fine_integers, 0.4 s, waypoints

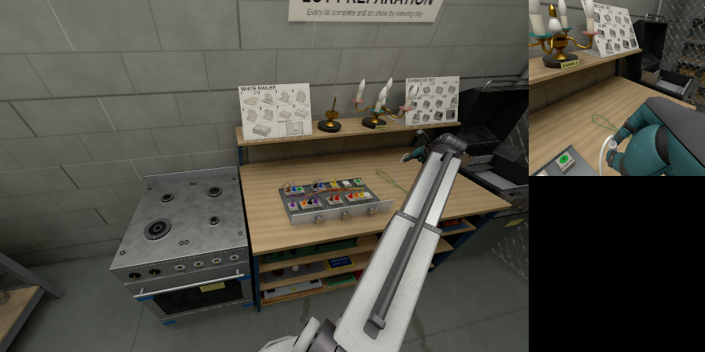R 600 -659 354, 52 17 -83, 32 -95 1, 0, tips 14 44 122, 16 66 123, 7 34 72, -8 30 65, -17 31 58. Base. Camera 38 149 826, 77 -18 -61, -23 -97 0
59998,-65898,35427,-28861,-4829,-8678,0,1360,4353,12177,1601,6594,12278,701,3369,7210,-784,2962,6476,-1739,3061,5782,0,0,0

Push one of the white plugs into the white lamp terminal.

61573,-65759,35427,-28804,-4860,-8659,0,1455,5199,11871,1676,5913,12167,651,3259,7258,-837,2899,6300,-1648,3115,5738,22,-33,0
